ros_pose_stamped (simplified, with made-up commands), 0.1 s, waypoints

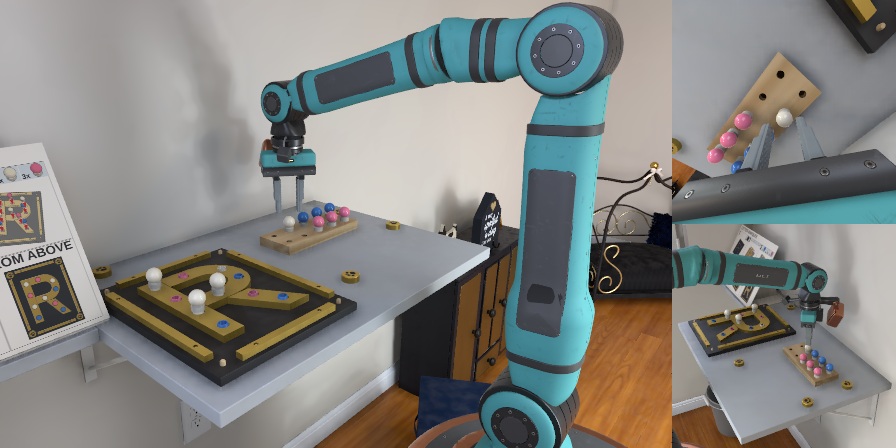R 616 -54 77, 0 0 -100, 71 71 0, 34. Camera -68 849 437, 50 -80 -33, -85 -53 1
pose: {position: {x: 0.6156, y: -0.0535, z: 0.0767}, orientation: {x: 0.382, y: 0.924, z: 0.000, w: 0.002}}
gripper: {position: 0.0339}

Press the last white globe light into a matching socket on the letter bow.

pose: {position: {x: 0.6160, y: -0.0527, z: 0.0551}, orientation: {x: 0.386, y: 0.923, z: -0.002, w: 0.001}}
